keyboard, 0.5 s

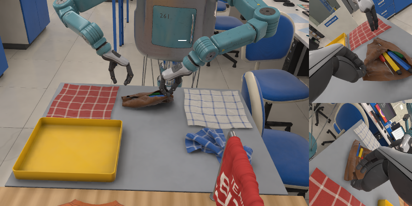R -114 603 1042, 2 99 -14, 100 -3 -7, 30, tips 15 24 124, 21 69 125, 4 69 125. L 87 584 942, -2 99 12, 99 0 17, 0, tips 15 -46 121, 21 -54 124, 4 -53 123. Base. Camera 685, 3 56 83, 100 -5 0

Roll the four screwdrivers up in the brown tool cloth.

R> x1 L> d4 f7 s8 i1 thumb 0 -1 0
